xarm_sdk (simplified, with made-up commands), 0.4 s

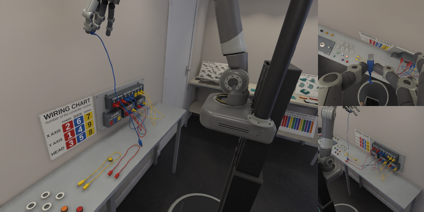R 613 280 1518, 40 13 -91, 29 -96 -1, 10, tips 0 -19 176, 30 97 176, 0 14 178, -30 95 176. Base. Camera 68 831 1523, 36 -84 -41, -91 -42 6
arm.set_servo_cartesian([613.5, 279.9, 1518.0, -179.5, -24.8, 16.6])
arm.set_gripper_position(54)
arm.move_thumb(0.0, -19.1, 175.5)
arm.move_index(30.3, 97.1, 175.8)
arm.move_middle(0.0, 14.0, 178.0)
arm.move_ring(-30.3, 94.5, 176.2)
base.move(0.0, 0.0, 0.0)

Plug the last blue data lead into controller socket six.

arm.set_servo_cartesian([574.9, 174.3, 1578.8, -179.8, -23.9, 4.8])
arm.set_gripper_position(0)
arm.move_thumb(0.0, -11.4, 172.9)
arm.move_index(30.3, 96.8, 175.9)
arm.move_middle(0.0, 1.7, 173.3)
